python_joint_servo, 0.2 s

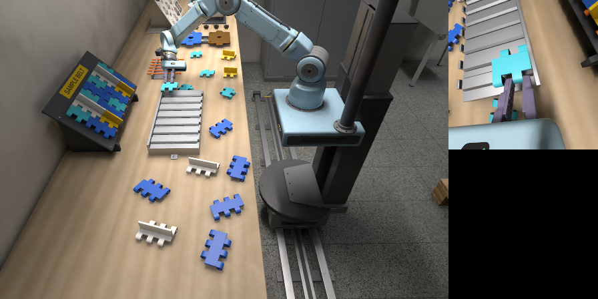R joints 24 55 8 76 21 87 26, 659 -49 82, 5 80 -59, 100 -6 0, 15. Torso joints 485. Base. Camera 417 1092 738, 0 -73 -68, -100 1 -1
arm.servo_j([0.412, 0.961, 0.146, 1.328, 0.371, 1.524, 0.450])
arm.gripper.move(0.015)
torso.move(0.485)
base.move(0.000, 0.000, 0.000)

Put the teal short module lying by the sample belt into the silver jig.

arm.servo_j([0.420, 0.981, 0.155, 1.316, 0.353, 1.543, 0.426])
arm.gripper.move(0.010)
